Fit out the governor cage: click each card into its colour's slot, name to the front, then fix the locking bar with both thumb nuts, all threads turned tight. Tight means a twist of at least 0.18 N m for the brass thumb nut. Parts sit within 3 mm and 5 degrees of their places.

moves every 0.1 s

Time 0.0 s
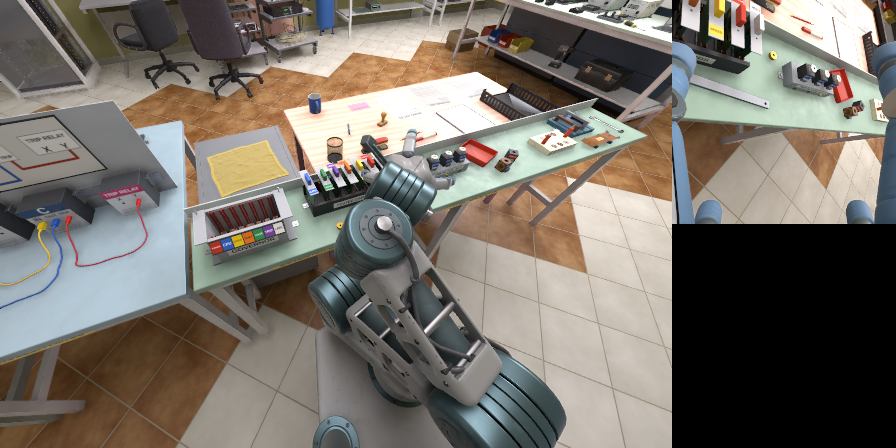C554 R538598351529557577596486474160t500407658i593500658m500593658r407500658e540583247

hold
R500497500
R500491500e500491500
R500484500e501483500
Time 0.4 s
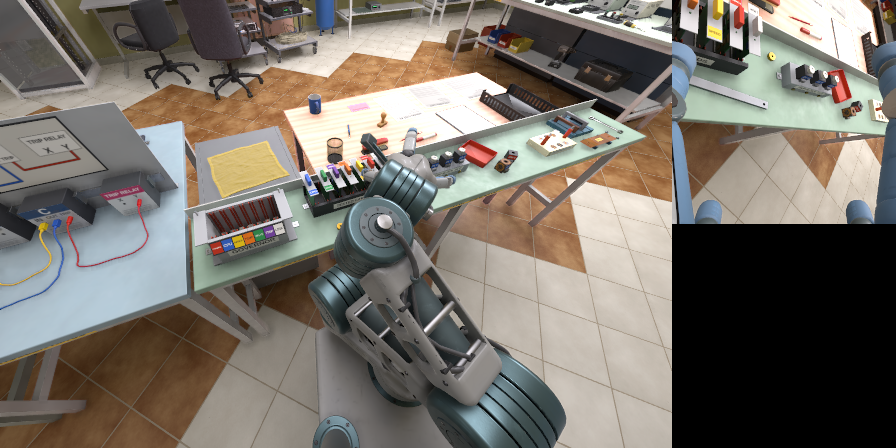C554 R538597351529557577596486474160t500407658i593500658m500593658r407500658e540584247

R500483500e501481500
R500488500e501487500
hold
hold
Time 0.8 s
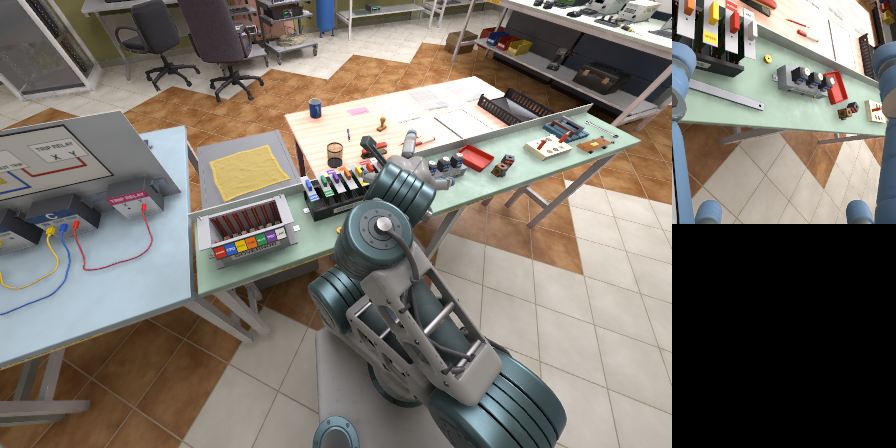C554 R538598351529557577596486474160t500407658i593500658m500593658r407500658e540584247

hold
hold
hold
B505500507
B517500522
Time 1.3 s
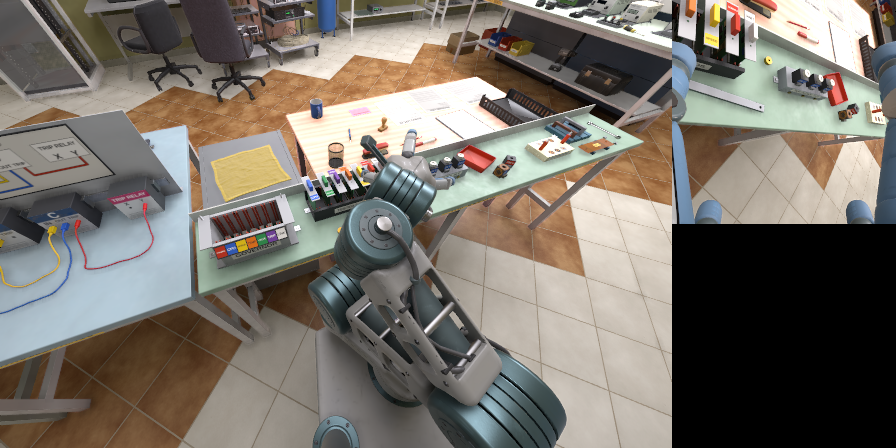C554 R538598351529557577596486474160t500407658i593500658m500593658r407500658e540584247

B529501541
R499501503 B539502555
B544503562
B545503561
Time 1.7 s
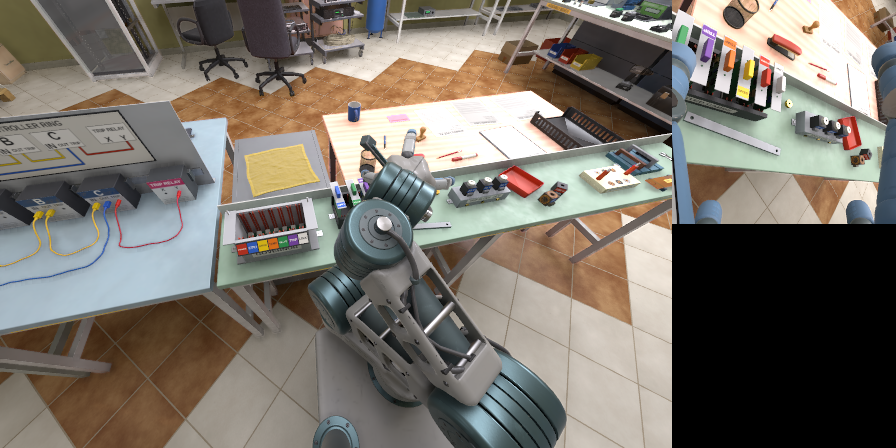C554 R537598351529557577596486474160t500407658i593500658m500593658r407500658e541584245

B542502555
B534501544
B523501530
B510500514
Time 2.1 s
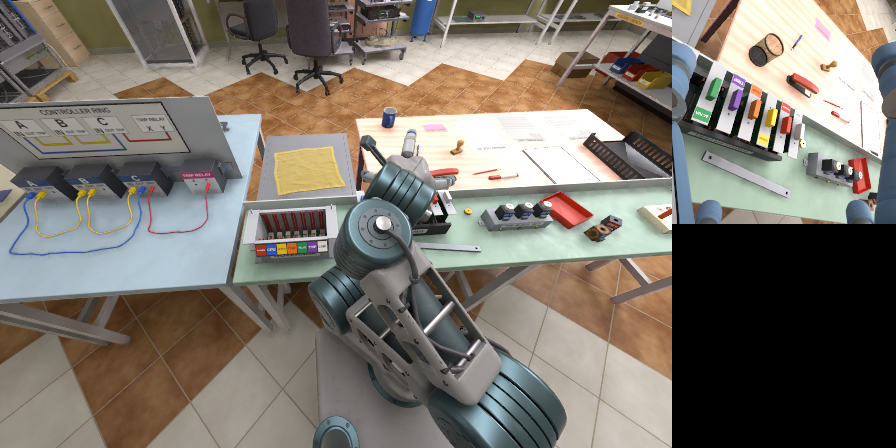C554 R538598351529557576595486474160t500407658i593500658m500593658r407500658e540583246

R501499498
hold
hold
hold
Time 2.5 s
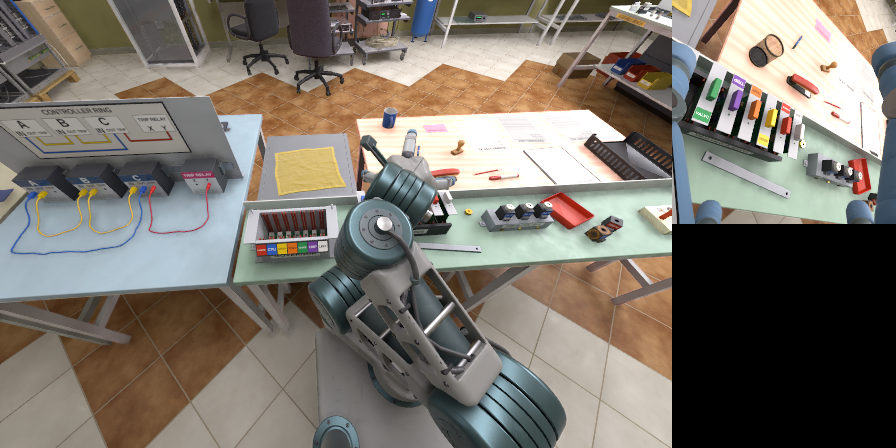C554 R538598351529557577596486474160t500407658i593500658m500593658r407500658e540584247

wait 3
Ri502500499r498500499
Ri509500496r491500496
Ri515500492r485500492
Ri521500488r479500488
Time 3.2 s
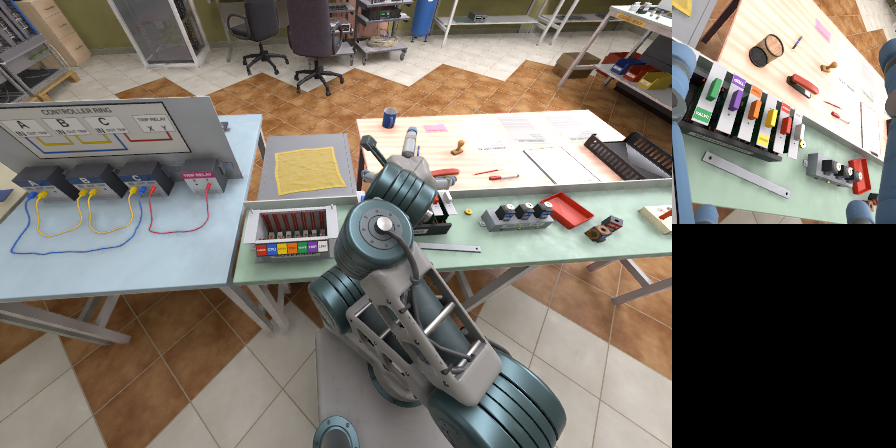C554 R538598351529557577596486474160t500407658i600500654m500593658r400500654e540584247

Ri517500489r483500489
Ri514500490r486500490
Ri511500491r489500491
hold
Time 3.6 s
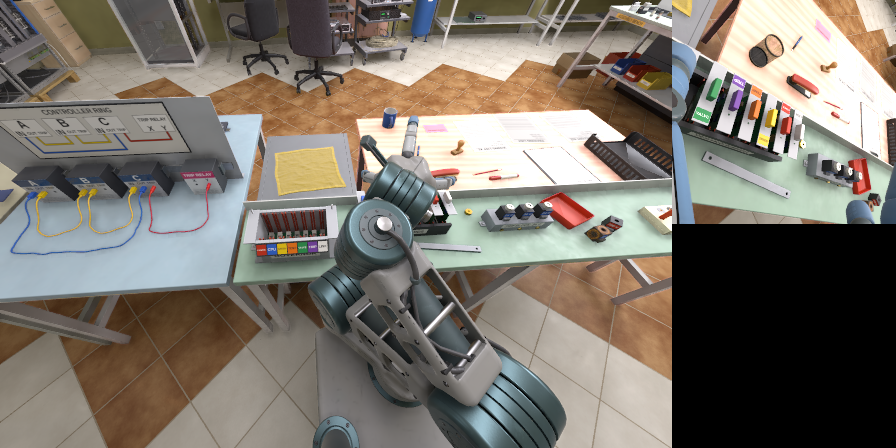C554 R538598351529557577596486474160t500407658i619500642m500593658r381500642e540584247

hold
R499500502t500511500m500490500
R498499504499499499500t500512500i501500499m500488500r499500499
R496499508499498498500t500511500m500489500
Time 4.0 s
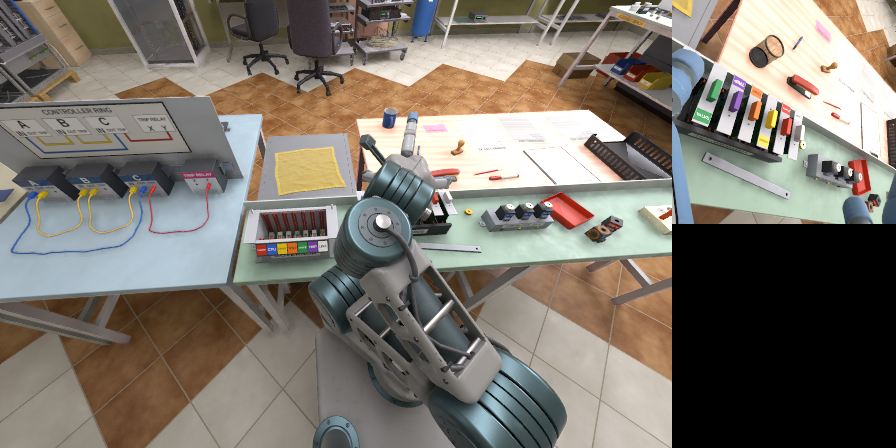C554 R537598352529557576596485474151t500416658i623500638m500586658r376500638e540583248

R495498511498498497500t500510499m500490499
R493498515497498497500t500511500m500489500
R491498519496497496500t500511500m500489500
R491500521496496496500t500512500m500489500
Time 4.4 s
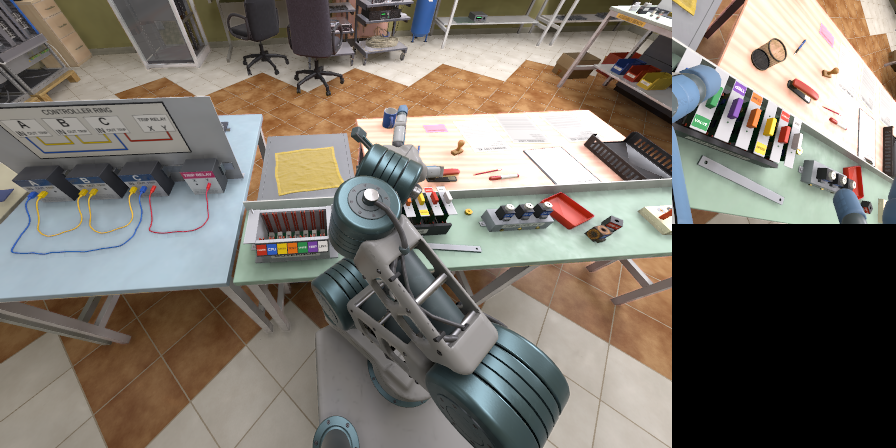C554 R534597358530559575595480478125t500429658i624500638m500573658r376500638e539576253

R491501522495496497500t500511500m500489500
R491502522494496498500t500511500m500489500
R491504522494496498500t500512500m500489500
R492506520493496499500t500512500m500489500
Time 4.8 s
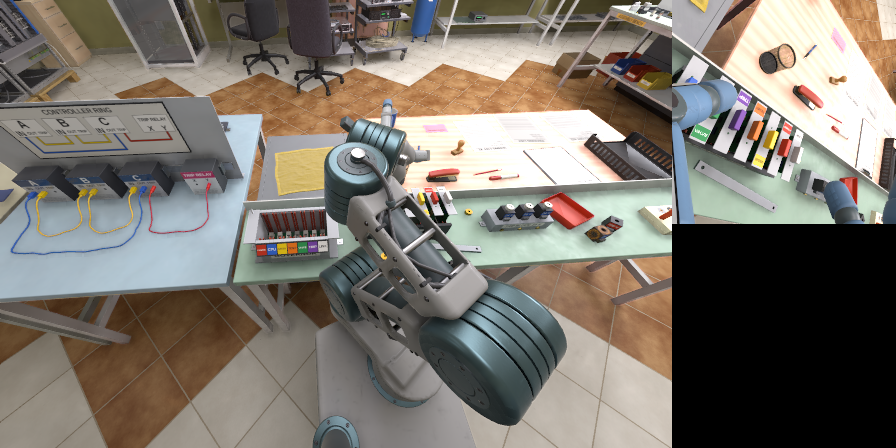C554 R530598367528564571596474486099t500443658i624500638m500561658r376500638e536568262

R493507519493496500500t500512500m500488500
R494509519493496501500t500512500m500488500
R495512519493496502500t500512500m500488500
R496514517492496503500t500513500m500487500
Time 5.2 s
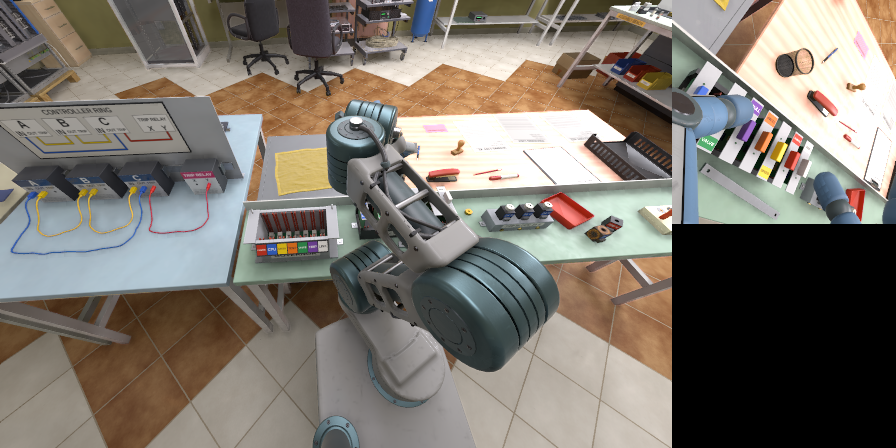C554 R527603375524572565596473494070t500458658i624500638m500547658r376500638e535562271

R496516516492496503500t500513500m500487500
R496520514492497504500t500513500m500487500
R497523512491497505500t500513500m500487500
R498526510491497506500t500506500m500487500
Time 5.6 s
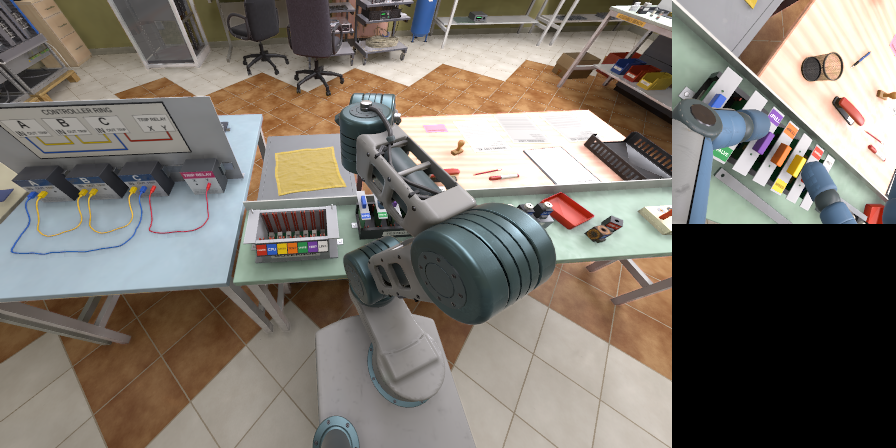C554 R525611381517581555598478501038t500474658i624500638m500532658r376500638e535558279

R498527509492498506500t500503499m500491499
R498528507493498506500t500510496i498500502m500487494r502500502
R498529505494498506500t500502500i501500500m500496500r499500500
R499529504494498507500t500507497i498500502m500488495r502500502
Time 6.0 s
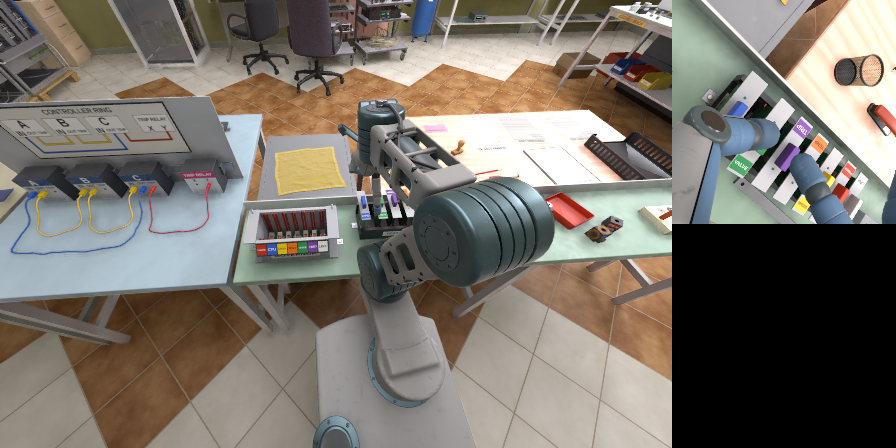C554 R524624384509588546599486506017t500483656i623500639m500519655r377500639e535555286

R499529503494499507500t500512493i493500506m500479489r507500506
R499528502495499506500t500501500i499500500m500498500r501500500
R499525502496499505500t500493504i502500498m500509505r498500498
R499520501497500505500
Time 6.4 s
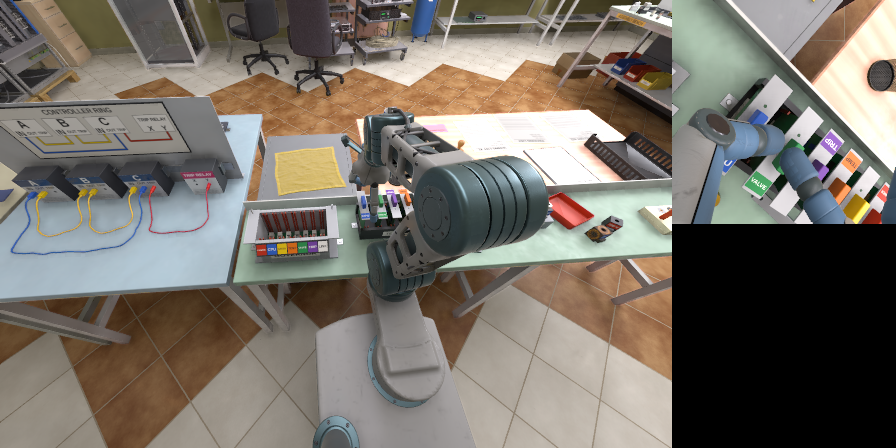C554 R523636385501592539600495508008t500485655i621500640m500512654r379500640e536553293

R499516501497500504500
R500510500
R500506500499500502500
hold
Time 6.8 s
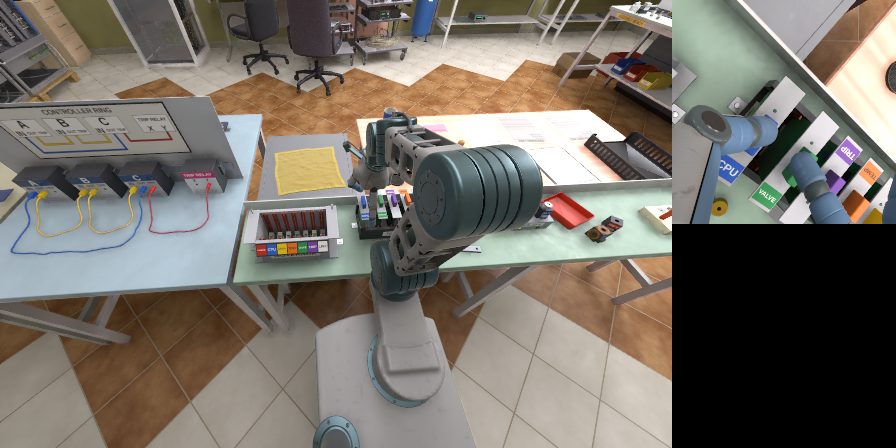C554 R522641385497593536600500508021t500480658i624500638m500520657r376500638e536553296

R501501500
hold
R500500500
R500501500500499500500
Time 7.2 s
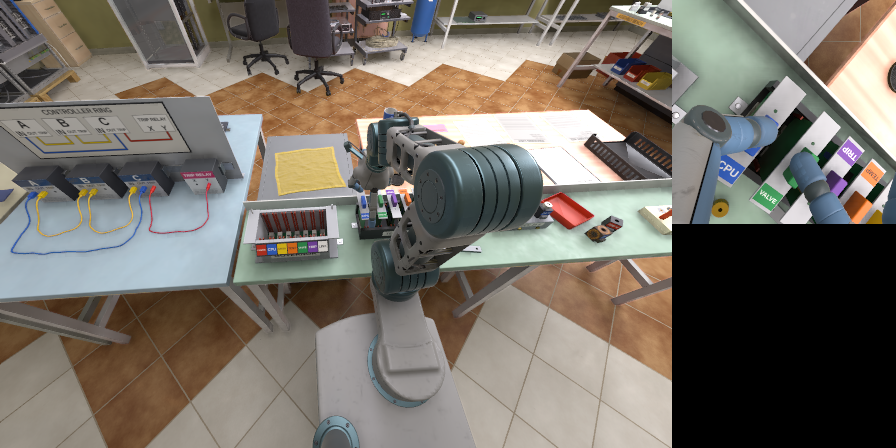C554 R523641385497593536600500508021t500480658i624500638m500520657r376500638e536553296

R498508498
R496516495500498500500
R496519495500498500500
R497520496500498500500t500505500m500495500
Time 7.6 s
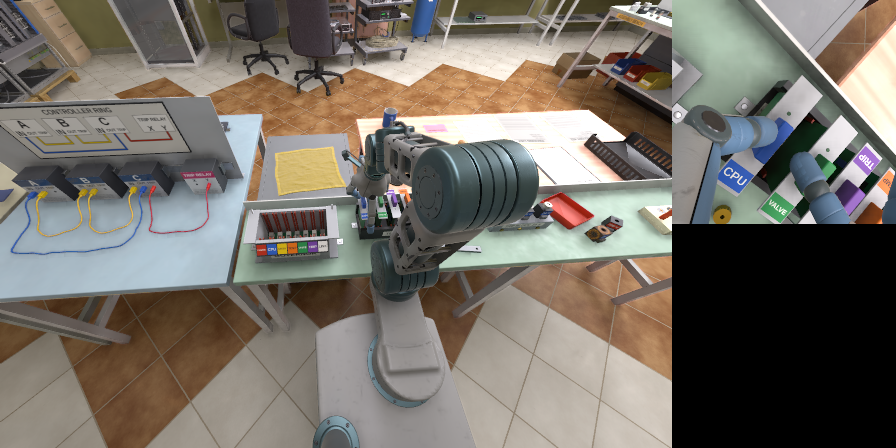C554 R521648383496593536599500511021t500480658i624500638m500520657r376500638e536552298

R498518498
R499515499t500505500m500495500
R500508500t500505500m500495500
R500503500t500505500m500495500
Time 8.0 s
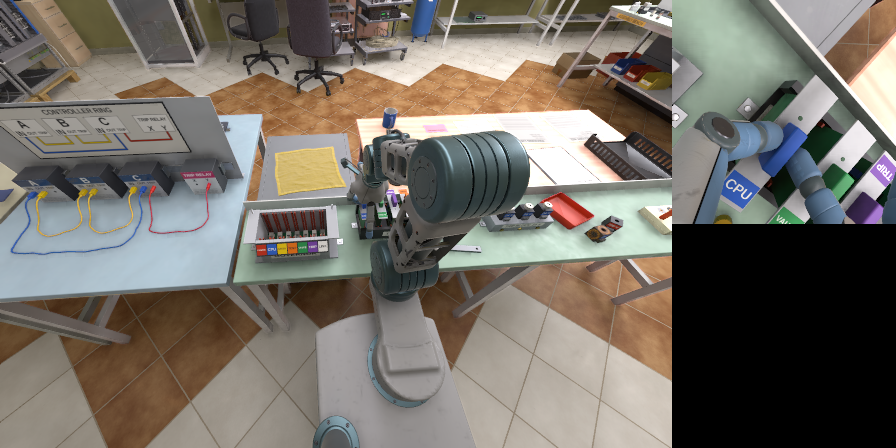C554 R521653383496593535599500511009t500486658i624500638m500515658r376500638e535552301

Rt500501499m500499499
Rt500511493i497500503m500482489r503500503
Rt500522485i494500505m500466475r506500505
Rt500529479i493500506m500458464r507500506
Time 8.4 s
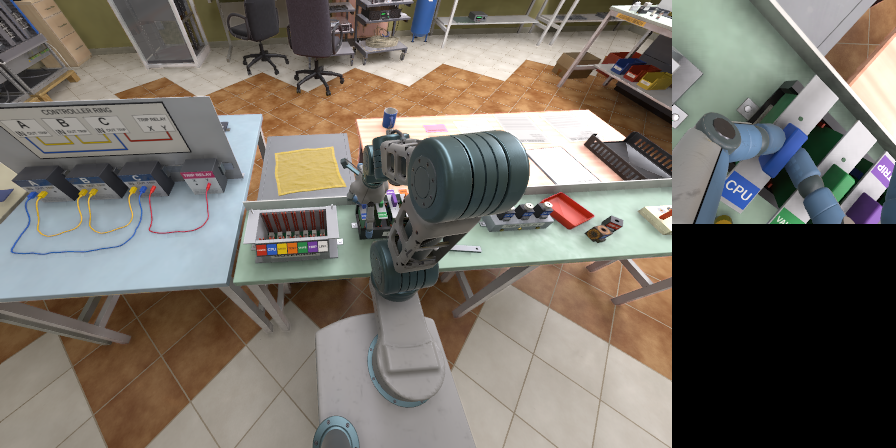C554 R521653383496593535599500511006t500488656i620500641m500513657r380500641e535552301

R500498500i493500505r507500505
R500489500i493500505r507500505
R500478500i493500505r507500505
R501464500i493500505r507500505
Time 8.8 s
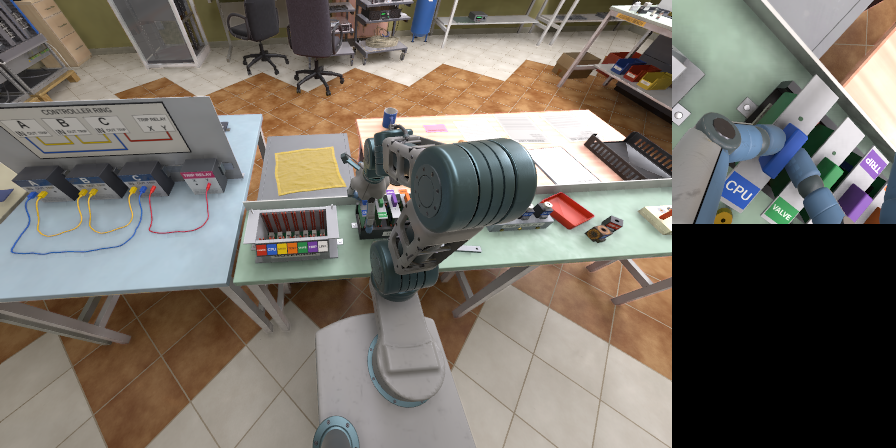C554 R521647383496593536599500511005t500488656i612500647m500513656r388500647e535552298

R501454500i493500505r507500505e507504479
R500448500i493500504r507500504e507504482
R500447500t500527481i493500504r507500504
R499451500i492500504r508500504
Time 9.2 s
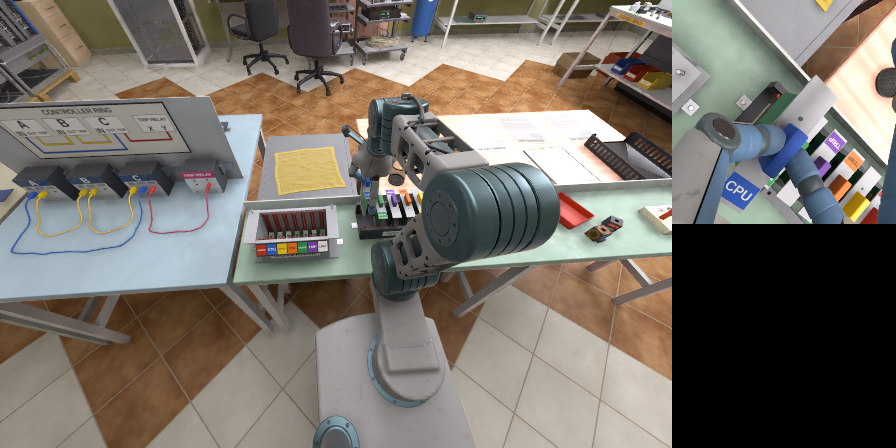C554 R521625383496593536599500511005t500488656i604500652m500513656r396500652e538554290

R496457499i493500504r507500504
R490467497
R481477495
R470488492
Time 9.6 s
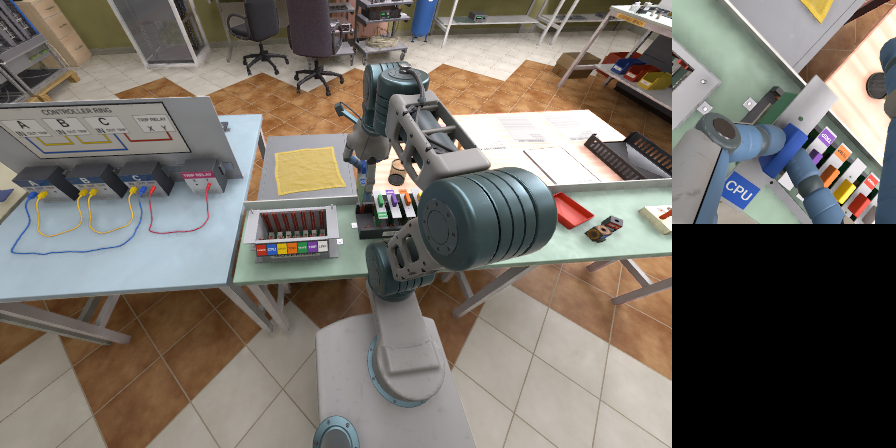C554 R515612381496593536599500511005t500488656i598500656m500513656r402500656e537554288

R461495489
R454499487
R450500485
R448500485500501500500
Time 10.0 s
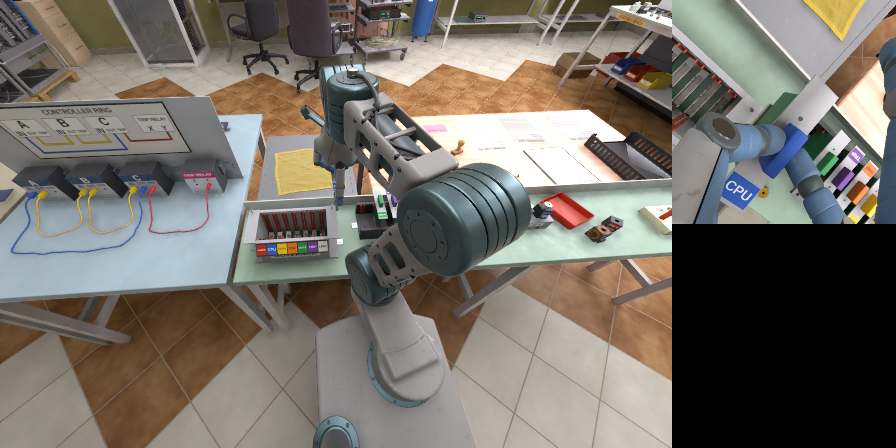C554 R495612375496593535599500511005t500488656i598500656m500513656r402500656e531554288

R448500485
R448500485
R448500484
R448500484500500500500
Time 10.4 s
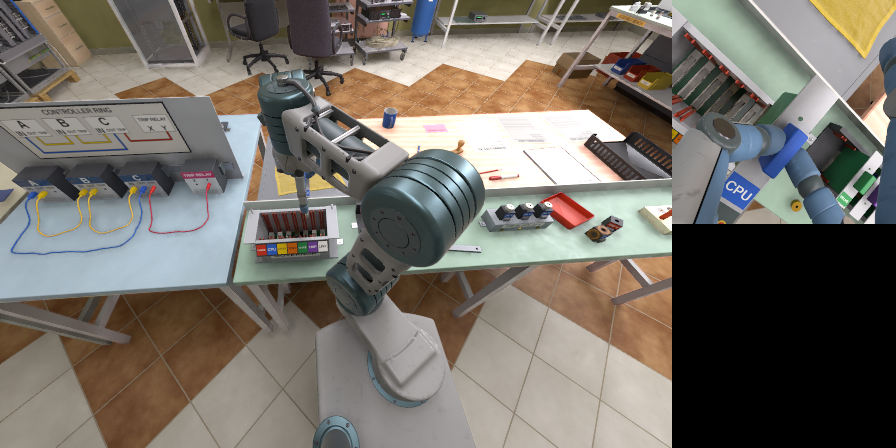C554 R473612368496593535599500510005t500488656i598500656m500513656r402500656e521553290

R448500484
R450500485500501500500
R454500487
R464500489
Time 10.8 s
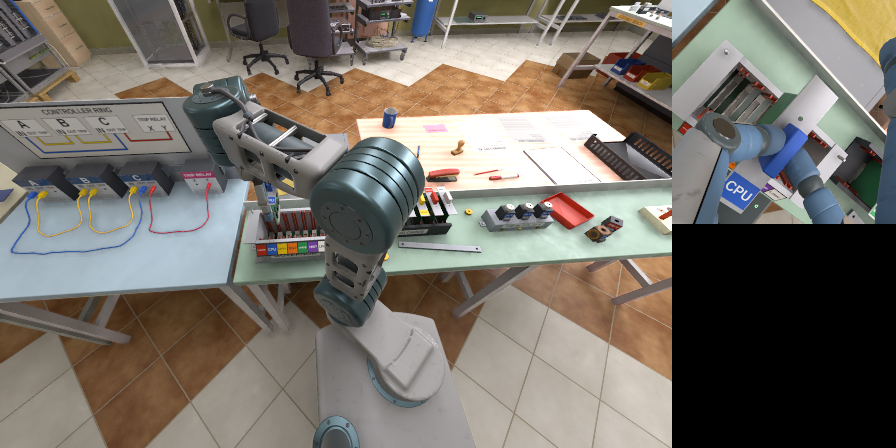C554 R452612361497593535600500509005t500488656i598500656m500513656r402500656e508552293

R476500492
R488499496
hold
hold
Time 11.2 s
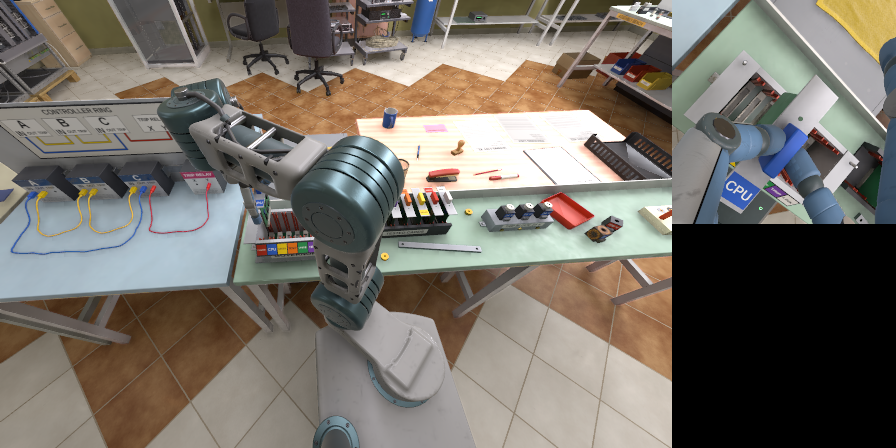C554 R448612360497593536600500509005t500488656i598500656m500513656r402500656e503552293

hold
R501500500t500526481i499500500m500459463r501500500
R501502500
R500510499500501500500
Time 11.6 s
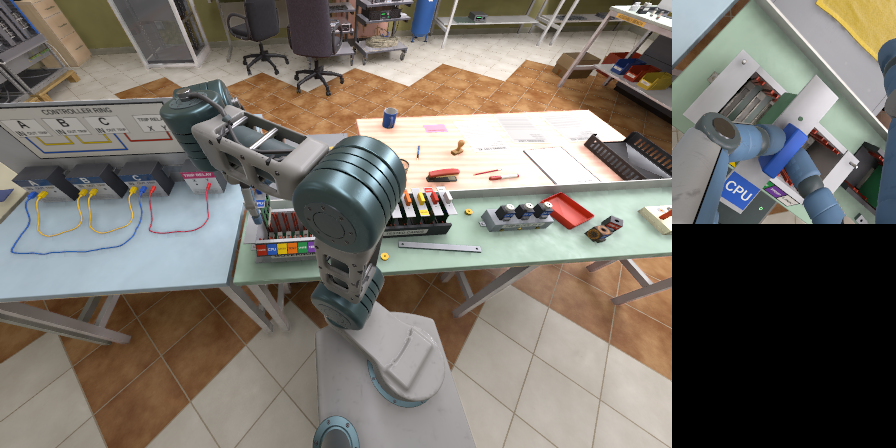C554 R448613360497593536600500509005t500488656i597500656m500512656r403500656e503552293

R500519499500501499500
R500526499
R500529499501501499500
R501530499
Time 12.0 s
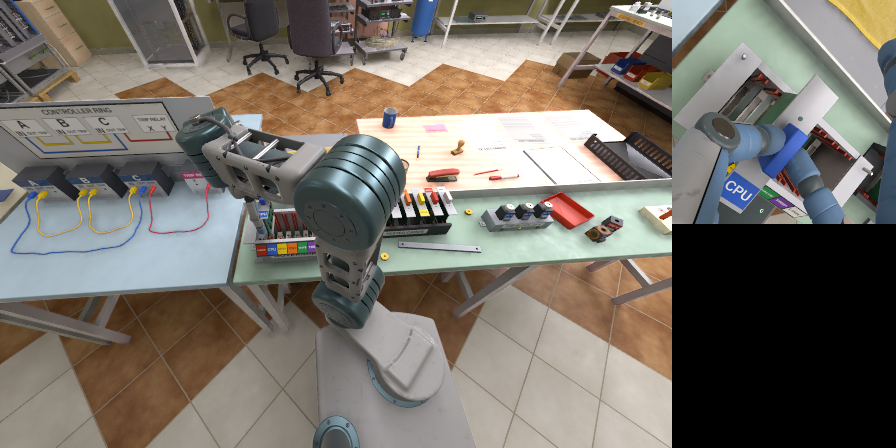C554 R448625359499593536600498507005t500488656i597500656m500512656r403500656e503552294

R500531499500500500500
R501537500
R501542500
R500540500
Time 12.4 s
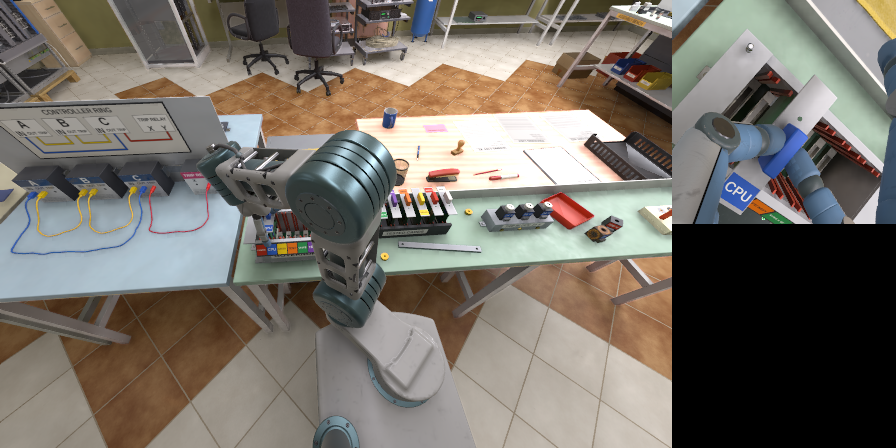C554 R448641359499593536600498507005t500488656i597500656m500512656r403500656e501552296

R500534500
R501527500
R501522499
R501518500
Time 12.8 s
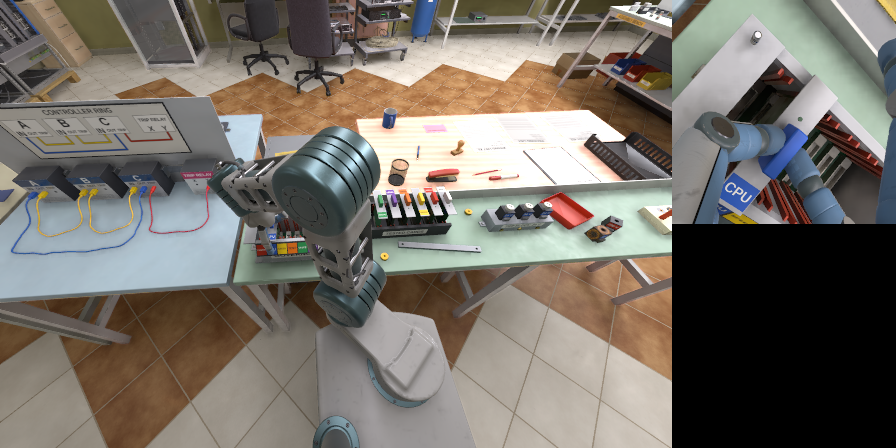C554 R447651360498593537600499507005t500488655i597500656m500512656r403500656e496553299

R500520500t500527481m500460466
R500517500
R501517500
hold
hold
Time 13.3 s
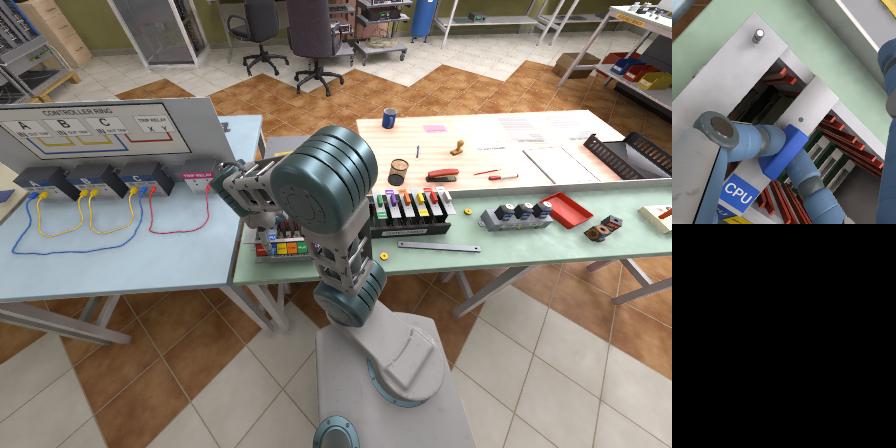C554 R447652360498593536600500507004t500488655i597500656m500512655r402500655e495553300

R501511500t500515492m500478486
R501506500t500501500m500501500r499500500
R501503500t500498500m500502500r499500500
R501499500t500496500m500503500r501500500
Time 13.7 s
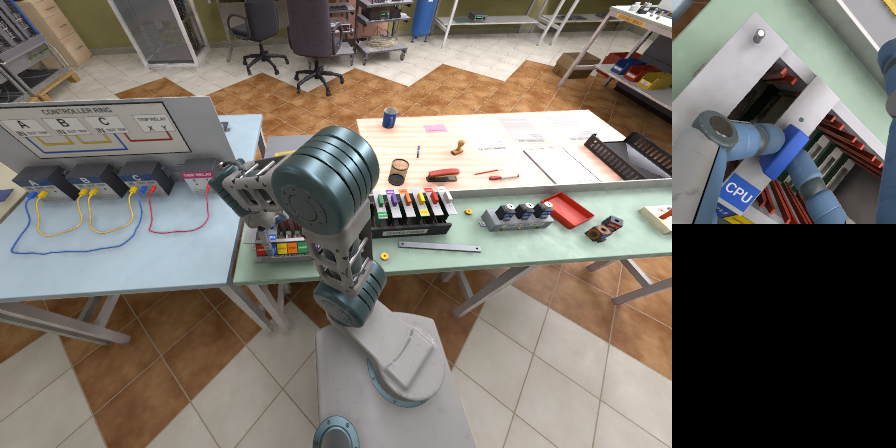C554 R448652359498593536600499507009t500486655i597500656m500515656r401500655e496553299

R501489500r501500500
R501479500
R503470501500498499500
R508469502499494498500t500498501i513500493m500502501r488500494
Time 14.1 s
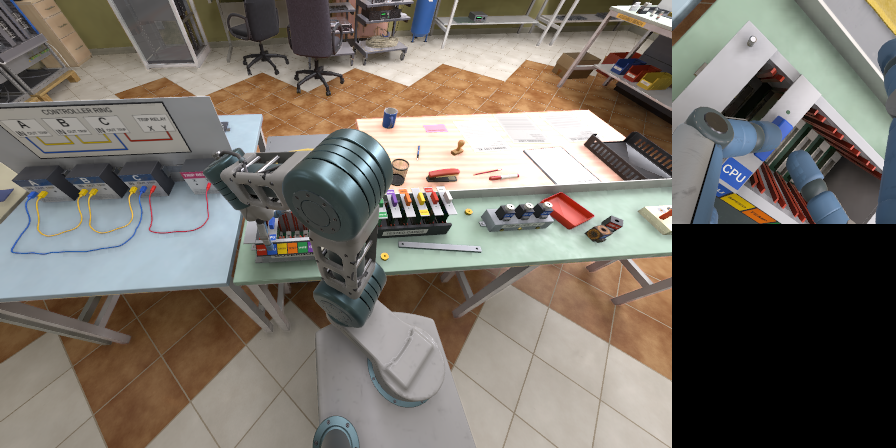C554 R449642359499593536599498510013t500484655i597500656m500516656r402500655e500552297

R516475504499488497500t500497501i515500492m500503501r485500491
R525484506498481495500t500497502i519500488r482500489e529499500
R536492509497472492500t500497501i516500488m500503501r484500489
R546497512496464490500t500498501i512500491r488500491
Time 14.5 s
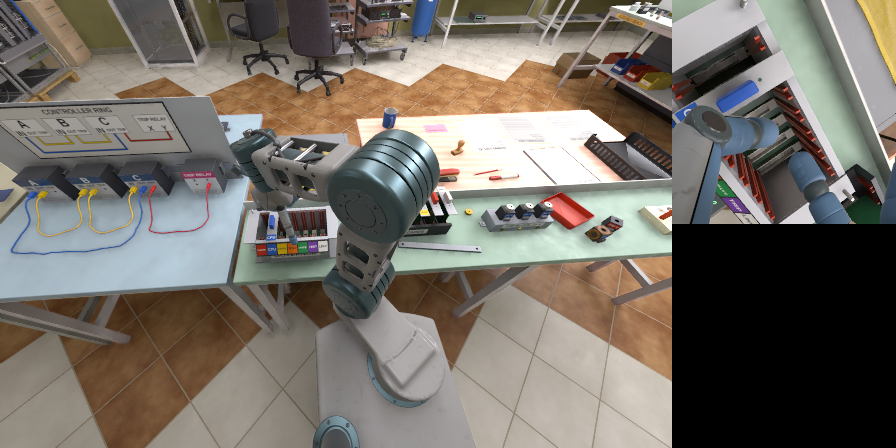C554 R461636362496595532590490543020t500480657i618500643m500519657r381500643e512552296

R555499514495457489500i507500494
R560499515494453488500i504500497r497500497
R563498515494451487500r498500498
R562498515494450487500i501500499
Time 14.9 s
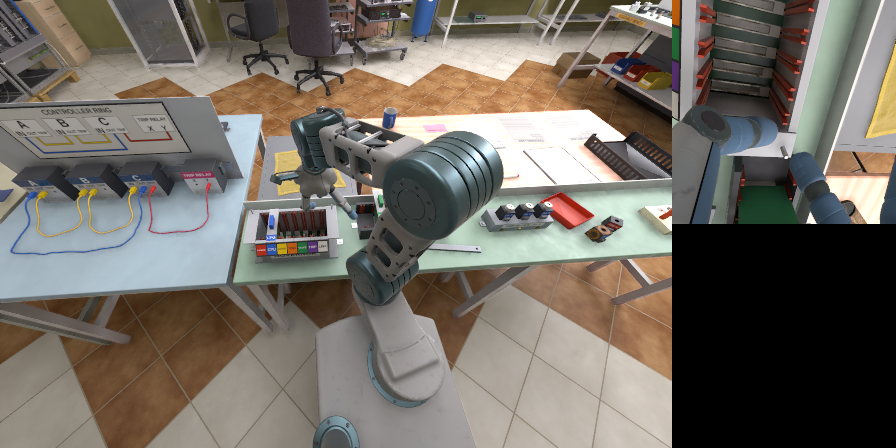C554 R486635369495598521538483591021t500480657i624500639m500520657r377500639e528552298

R562499515494450488500
R563500516494450490500
R563501516495449493500
R563502516495449496500
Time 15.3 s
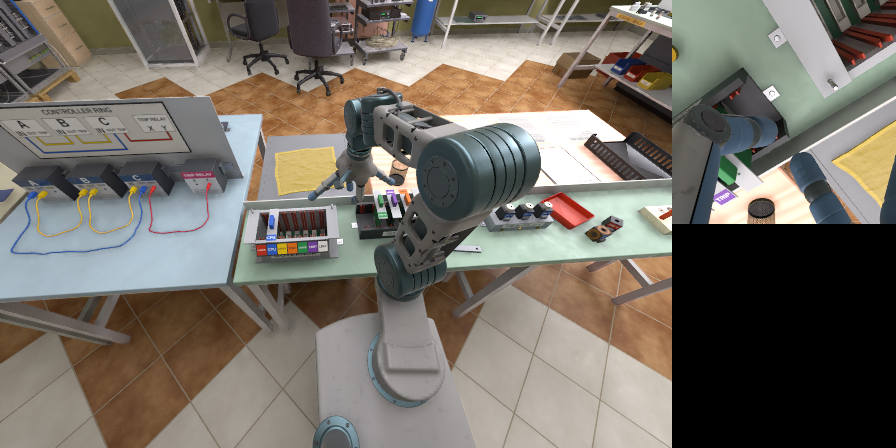C554 R513636376496599510463489592021t500480657i624500638m500520657r376500638e539552303

R563503516494449497500
R563503516494449498500
R562503515494449498500
R560503515494451498500
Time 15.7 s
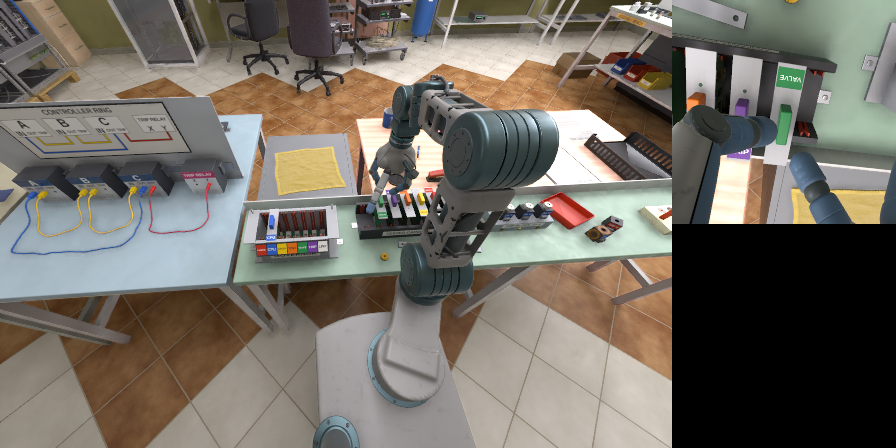C554 R540637382496600497409498542021t500480657i624500638m500520657r376500638e549552314

R551503513495458499500
R542504511496466499500
R530506507498474499500
R519510505499482499500
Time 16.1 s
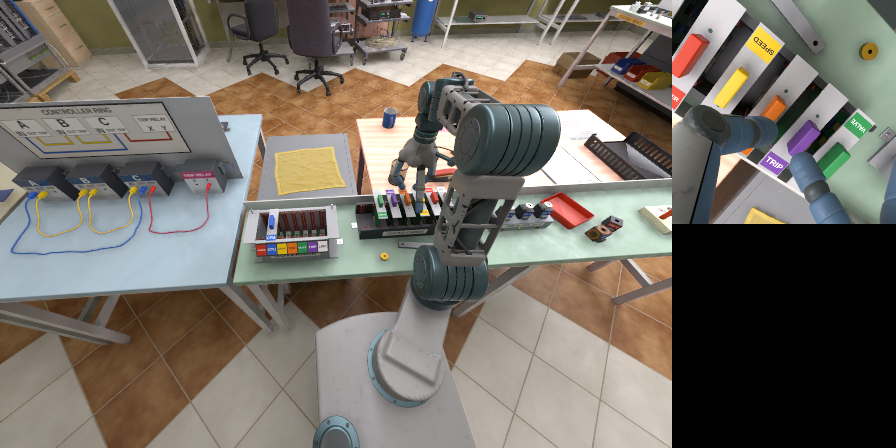C554 R557639387499599490400499497021t500480657i624500638m500520657r376500638e556555323

R510515503500491498500
R504518501500497499500
R501512500500499499500
hold
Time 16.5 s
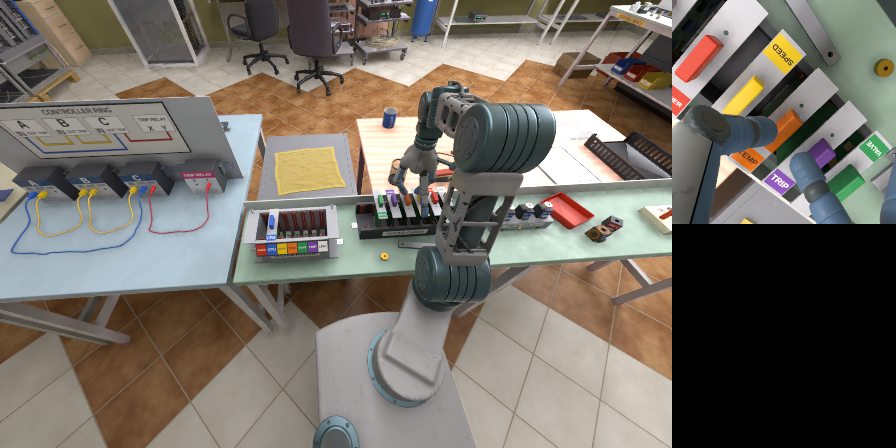C554 R559645387501599489400500491021t500480657i624500638m500520657r376500638e557556326

R499500500
hold
R499501500
R499508500
